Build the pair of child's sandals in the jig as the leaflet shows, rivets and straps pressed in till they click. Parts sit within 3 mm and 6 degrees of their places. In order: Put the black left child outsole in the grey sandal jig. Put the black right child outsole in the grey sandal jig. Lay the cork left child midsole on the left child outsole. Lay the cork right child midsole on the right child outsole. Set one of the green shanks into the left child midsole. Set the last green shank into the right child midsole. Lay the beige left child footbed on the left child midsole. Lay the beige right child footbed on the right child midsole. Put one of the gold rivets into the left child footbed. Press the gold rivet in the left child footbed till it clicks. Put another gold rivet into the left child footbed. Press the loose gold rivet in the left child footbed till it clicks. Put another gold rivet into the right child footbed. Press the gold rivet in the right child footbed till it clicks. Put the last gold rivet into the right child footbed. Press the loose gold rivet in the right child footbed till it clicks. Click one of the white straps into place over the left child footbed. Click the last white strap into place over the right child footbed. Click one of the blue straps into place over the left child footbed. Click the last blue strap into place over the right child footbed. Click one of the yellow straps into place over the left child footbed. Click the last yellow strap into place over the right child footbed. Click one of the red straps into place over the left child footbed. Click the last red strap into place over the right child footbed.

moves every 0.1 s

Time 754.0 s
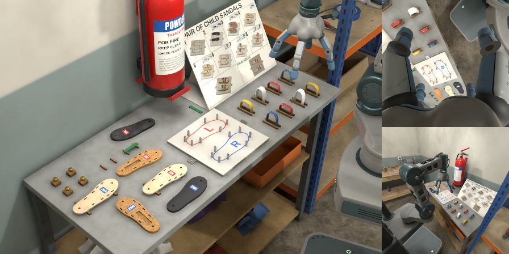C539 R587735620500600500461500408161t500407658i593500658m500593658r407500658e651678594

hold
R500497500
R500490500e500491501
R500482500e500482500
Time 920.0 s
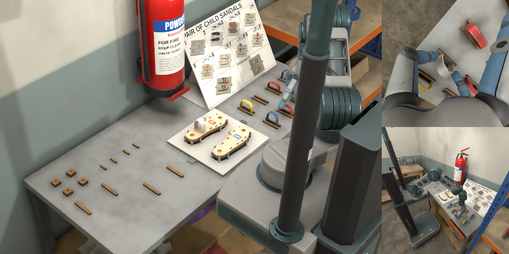C539 R602802666500600500426500568049t500466657i624500638m500534658r376500638e601695608

hold
Rt500504501m500495500
hold
Rt500505500m500495500
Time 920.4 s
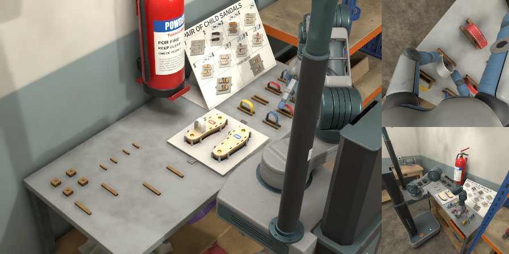C539 R602802666500600500426500568042t500469658i624500638m500530658r376500638e601695608

Rt500506500m500495500
Rt500506500m500495500
Rt500505500m500495500
Rt500501499m500498499
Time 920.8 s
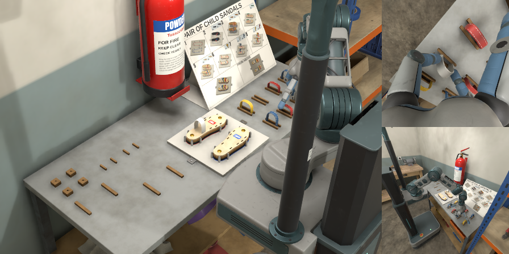C539 R602802666500600500426500568034t500475658i624500638m500527658r376500638e601695607

Rt500513493i497500503m500479490r502500501
Rt500525485i493500506m500462476r505500504
Rt500533479m500452464r507500506
R500498500i493500505m500453464r507500505
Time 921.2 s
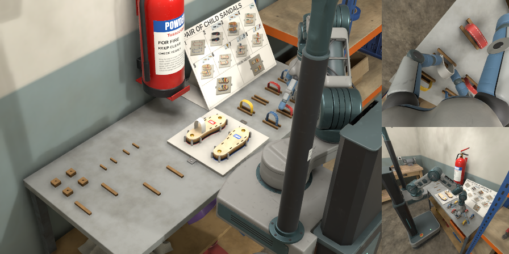C539 R602802666500600500426500568029t500477656i618500643m500526657r381500643e601695607

R500490500t500530481i493500505r507500505
R499482498i493500505r507500505
R491479491i493500505r507500505
R482479482t500529482i493500505m500453463r507500505
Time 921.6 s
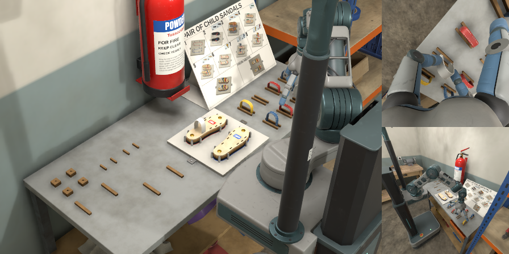C539 R600796664500600500426500568029t500477655i611500648m500526657r388500648e600691604

R472482473i493500504r507500504
R465484466i493500504r507500504
R461486462i494500503r508500504e487481470
R460487461i494500503r507500504
